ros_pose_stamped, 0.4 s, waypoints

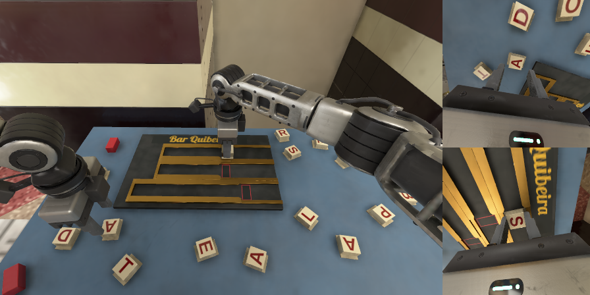R 536 -17 35, 0 -1 -100, 100 -2 0, 33. L 313 244 69, 0 0 -100, 100 9 0, 48. Base. Head 0 46. Camera 120 0 467, 70 0 -72, 0 -100 0
right_pose: {position: {x: 0.5360, y: -0.0167, z: 0.0347}, orientation: {x: 0.713, y: 0.701, z: -0.002, w: 0.002}}
right_gripper: {position: 0.0328}
left_pose: {position: {x: 0.3126, y: 0.2443, z: 0.0691}, orientation: {x: 0.675, y: 0.738, z: -0.001, w: 0.001}}
left_gripper: {position: 0.0482}
base: {forward: 0.0000, left: 0.0000, turn_left: 0.000}
head: {pan: 0.000, tilt: 0.801}

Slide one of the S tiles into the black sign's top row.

right_pose: {position: {x: 0.5354, y: -0.0053, z: 0.0327}, orientation: {x: 0.713, y: 0.701, z: -0.002, w: 0.002}}
right_gripper: {position: 0.0218}
left_pose: {position: {x: 0.3129, y: 0.2443, z: 0.0690}, orientation: {x: 0.675, y: 0.738, z: -0.001, w: 0.001}}
base: {forward: -0.0001, left: 0.0001, turn_left: 0.000}
